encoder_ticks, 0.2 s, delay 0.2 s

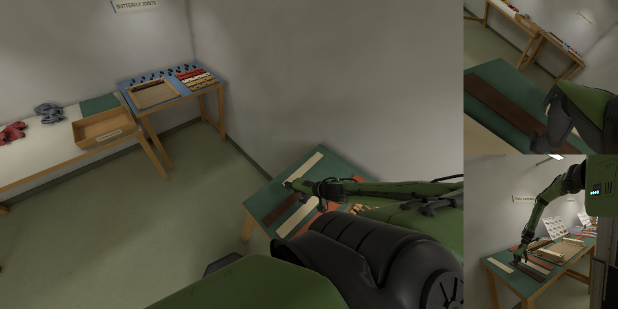R joints -56 78 103 -3 64, 286 -421 45, 0 0 -100, 96 29 0, 35, tips 16 11 117, 16 79 108, 7 44 74, -10 40 66. Torso joints 852. Base. Head -23 52. Camera 120 -30 741, 57 -24 -78, -39 -92 0
1408,2932,3222,2016,2775,35,16,11,117,16,79,108,7,44,74,-10,40,66,852,0,0,2048,1788,2634

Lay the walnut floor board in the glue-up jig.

1412,2899,3267,1952,2770,31,16,16,108,16,79,108,6,44,74,-10,40,67,853,0,0,2048,1788,2634
